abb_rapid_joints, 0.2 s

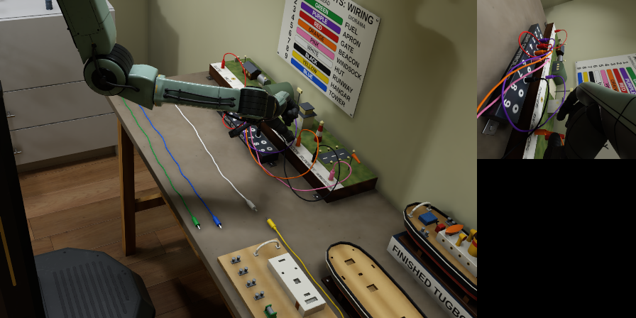R joints 29 10 78 55 -60 -125, 661 -142 101, 66 -20 -72, 39 91 11, 14, tips 22 33 129, 23 80 130, 8 52 89, -13 48 79. Torso joints 792. Base. Camera -91 -1141 916, 41 69 -60, 89 -44 10
MoveAbsJ [28.7,10.1,78.4,55.0,-60.2,-124.8], vmax, fine, tool0;
g_MoveTo 14.4;
Set_thumb [22.2,32.8,128.5];
Set_index [23.2,80.2,130.1];
Set_middle [7.9,52.3,89.1];
Set_ring [-13.4,48.4,79.4];
Set_torso [792.1];
Set_base [0.0,0.0,0.0];

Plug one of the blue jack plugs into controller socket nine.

MoveAbsJ [26.9,5.9,86.8,45.4,-55.5,-107.5], vmax, fine, tool0;
g_MoveTo 14.0;
Set_thumb [22.3,32.8,128.4];
Set_index [23.0,79.4,130.2];
Set_middle [7.9,52.2,89.0];
Set_ring [-13.4,48.4,79.5];
Set_base [0.1,0.0,0.0];
